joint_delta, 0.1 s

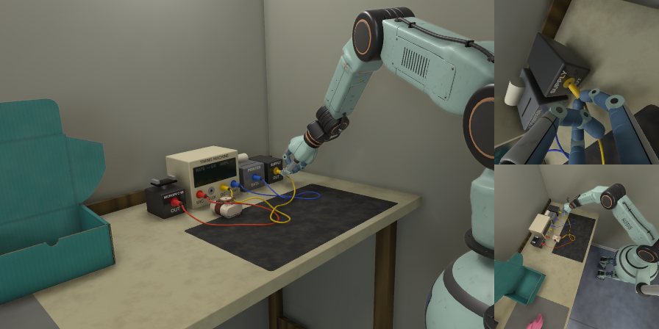R joints 31 57 70 78 28 80, 696 -311 50, 71 6 -70, -70 -4 -71, 18, tips 0 28 102, 10 8 145, -6 6 144. Torso joints 290. Base. Camera -155 630 391, 71 -66 -24, -69 -73 -5

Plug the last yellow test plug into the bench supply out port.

R494514464458500550488t500500498i491495495m510496495 B500500500
